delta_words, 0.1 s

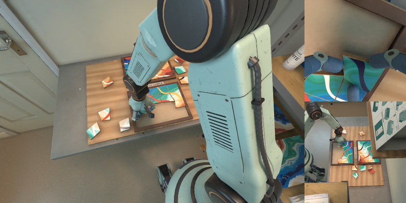R -55 645 304, -1 100 0, -100 -1 -8, 43, tips 0 -27 133, 28 13 135, -28 13 135. Base. Camera 685, 0 87 49, 100 0 0

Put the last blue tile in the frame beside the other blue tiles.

R left 2 down 5 away 1 tipaway 0 close 15t500500501i491499496m509498496 B500500500
